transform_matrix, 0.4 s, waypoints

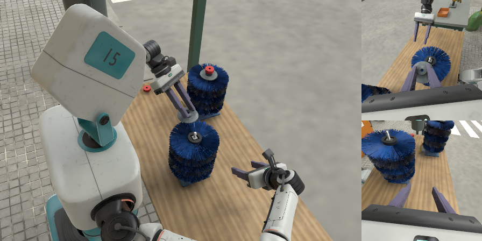R 540 -120 167, 6 70 -71, 100 -9 0, 72. L 421 118 290, 32 -63 -71, -89 -45 0, 31. Base. Camera 15 -522 1078, 34 58 -74, 89 -45 6
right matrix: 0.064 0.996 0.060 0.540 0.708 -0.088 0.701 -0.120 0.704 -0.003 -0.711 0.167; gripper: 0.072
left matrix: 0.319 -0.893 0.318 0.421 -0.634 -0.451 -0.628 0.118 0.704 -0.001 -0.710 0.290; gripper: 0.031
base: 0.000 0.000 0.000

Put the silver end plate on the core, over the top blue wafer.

right matrix: 0.064 0.996 0.060 0.540 0.707 -0.088 0.702 -0.120 0.705 -0.003 -0.710 0.166
left matrix: 0.247 -0.936 0.250 0.415 -0.663 -0.351 -0.661 0.046 0.707 -0.003 -0.708 0.288; gripper: 0.000
